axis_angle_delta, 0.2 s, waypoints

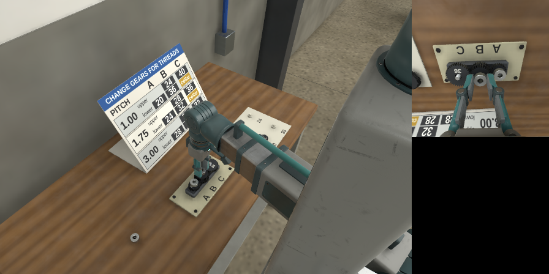R 167 530 85, 0 0 -100, -100 0 0, 25. Camera -281 200 833, 56 39 -73, 58 -82 1

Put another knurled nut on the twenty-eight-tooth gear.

position: 0.0 0.0 0.0; rotation: 0.01 0.02 -1.00 0.4; gripper: 1.5
